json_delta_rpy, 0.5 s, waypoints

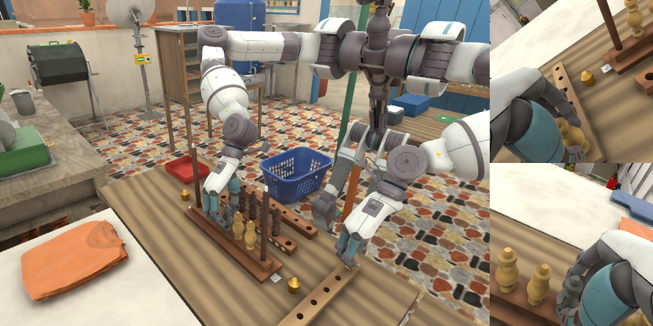R 802 -81 85, 2 21 -98, 100 -9 0, 22, tips 21 38 152, 33 83 154, 9 77 153. L 680 247 74, 0 0 -100, -99 10 0, 22, tips 22 -37 152, 34 -81 154, 9 -79 154. Base. Camera 1247 396 623, -65 -59 -49, -67 74 0

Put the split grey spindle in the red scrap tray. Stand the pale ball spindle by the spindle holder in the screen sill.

{"right": {"position": {"x": 0.6, "y": 0.0, "z": 39.0}, "grip": 0.03, "thumb": {"thumb_x": 2.1, "thumb_y": 24.7, "thumb_z": -7.9}, "index": {"index_x": -1.5, "index_y": -14.2, "index_z": -3.3}, "middle": {"middle_x": -0.5, "middle_y": -10.6, "middle_z": -3.4}}, "left": {"position": {"x": 0.2, "y": -0.1, "z": 42.5}, "grip": 0.06, "thumb": {"thumb_x": 1.1, "thumb_y": -18.5, "thumb_z": -4.9}, "index": {"index_x": -1.1, "index_y": 10.4, "index_z": -2.8}, "middle": {"middle_x": -0.7, "middle_y": 9.0, "middle_z": -3.1}}}
